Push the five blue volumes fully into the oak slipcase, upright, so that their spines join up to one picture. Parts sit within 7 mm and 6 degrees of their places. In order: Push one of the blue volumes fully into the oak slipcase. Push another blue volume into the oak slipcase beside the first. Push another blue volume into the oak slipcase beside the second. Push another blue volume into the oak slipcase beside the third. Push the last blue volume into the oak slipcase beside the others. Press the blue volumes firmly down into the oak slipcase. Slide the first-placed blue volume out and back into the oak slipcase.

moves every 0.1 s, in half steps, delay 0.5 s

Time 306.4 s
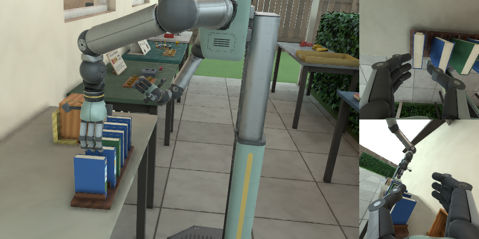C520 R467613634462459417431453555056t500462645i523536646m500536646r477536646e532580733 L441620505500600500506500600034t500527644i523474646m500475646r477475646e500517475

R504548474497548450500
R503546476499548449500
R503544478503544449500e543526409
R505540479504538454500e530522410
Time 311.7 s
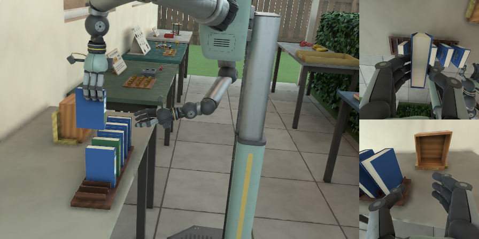C520 R464646622404526490489500599056t500462645i523536646m500536646r477536646e567601690 L434592548496600500506501600022t500520644i523480646m500480646r477480646e479500490

L510498629501502504500e448502611
L507504623501500504500e455514607
L505520614501500504500e464520605
L490562588
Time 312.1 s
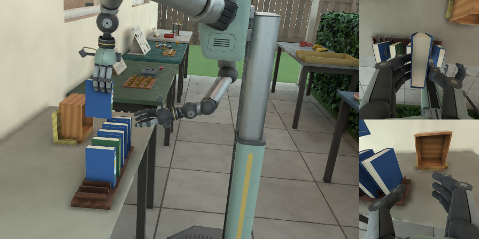C520 R464646622404526490489500599056t500462645i523536646m500536646r477536646e567601690 L436592576494600500505501600022t500520644i523480646m500480646r477480646e463496508

L477610558501500504500
L465642539
L463648529
L471614518502502502500
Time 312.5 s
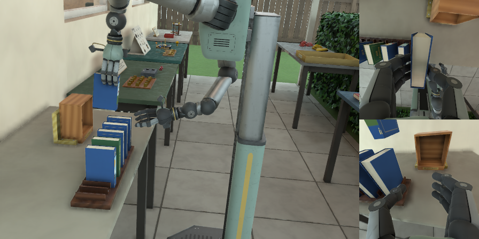C520 R464646622404526490489500599056t500462645i523536646m500536646r477536646e567601690 L437593603492600500506501600022t500520644i523480646m500480646r477480646e452496533

L483572511
L491538504
L496520501
L494508499
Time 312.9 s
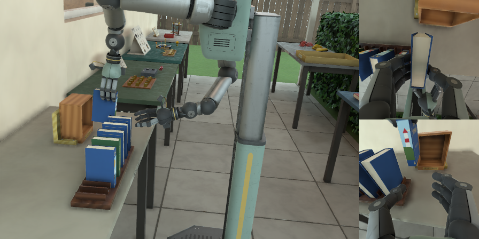C520 R464646622404526489489500599056t500462645i523536646m500536646r477536646e567601690 L431619617491600500506501600022t500520644i523480646m500480646r477480646e446510551

hold
hold
L500496500500500502500t500475489i500515494m500516494r500516494
hold
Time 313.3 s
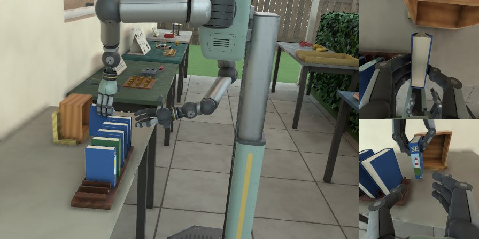C520 R464646622404526489489500599056t500462645i523536646m500536646r477536646e567601690 L428634620490600501507500600022t500520644i523480646m500480646r477480646e445523558

L502496498
hold
hold
R496498499 L500498502
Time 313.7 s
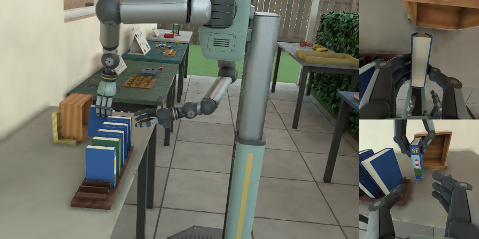C520 R464646622404526489489500599056t500462645i523536646m500536646r477536646e567601690 L427635620490599501507500600022t500520644i523480646m500480646r477480646e445524558

R481498504 L495498503498500500500
R461498508 L491498504496500499500
R438498513 L483498502
R419498515e446508504 L481498502
